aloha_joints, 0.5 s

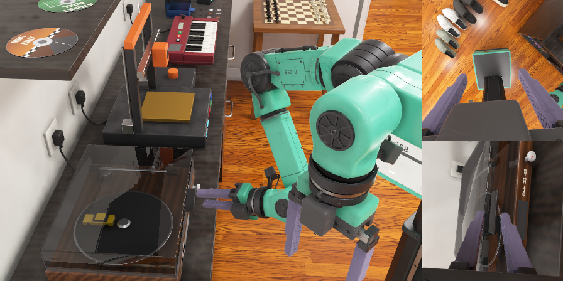R joints -13 74 -70 117 -20 -105 58, 219 -454 133, 29 -88 -39, -30 30 -91, 26. L joints 116 18 -89 104 116 -93 87, 389 -33 429, 0 0 -100, 0 -100 0, 80. Torso joints 843. Camera 738 153 907, -53 -60 -60, -75 66 0
[2.023, 0.313, -1.550, 1.822, 2.025, -1.616, 1.526, 1.00, -0.234, 1.290, -1.218, 2.036, -0.348, -1.832, 1.016, 0.32, 0.843]

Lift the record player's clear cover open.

[2.023, 0.312, -1.550, 1.821, 2.025, -1.616, 1.526, 1.00, -0.219, 1.284, -1.208, 1.947, -0.347, -1.746, 1.028, 0.32, 0.843]
